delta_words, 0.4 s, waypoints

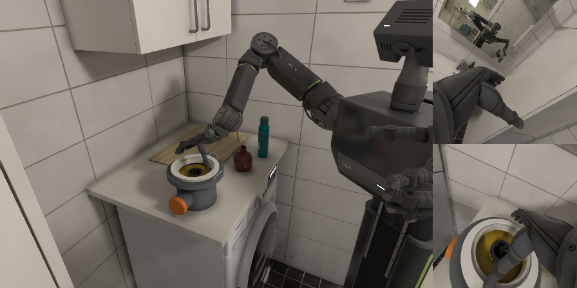R -97 478 790, -23 94 -24, -80 -4 60, 81, tips 13 -31 90, 18 110 90, 4 110 91, -11 110 88, -25 102 74. L 170 146 244, -95 12 28, 27 -9 96, 81, tips 13 10 103, 18 -89 104, 3 -89 105, -11 -90 102, -24 -88 86. Base. Camera 1538, -1 46 89, 100 3 0

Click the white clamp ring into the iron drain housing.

R left 1 down 20 near 1t500500500i500500500m500500500r500500500l499504495 L right 0 tipaway 0 B500500500
